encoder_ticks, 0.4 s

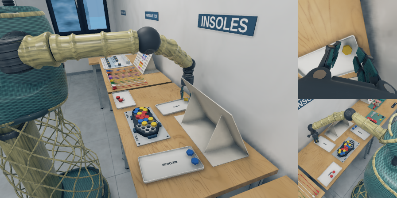R joints 94 10 50 56 -61 -61 -16, 946 -56 53, -1 -1 -100, 79 -61 -1, 48. Torso joints 808. Base. Camera 329 -1034 641, 28 84 -47, 94 -34 -4
3115,2161,2611,2681,1349,1350,1870,48,808,0,0,2048

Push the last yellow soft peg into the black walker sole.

3116,2162,2611,2683,1349,1351,1871,40,808,0,0,2048
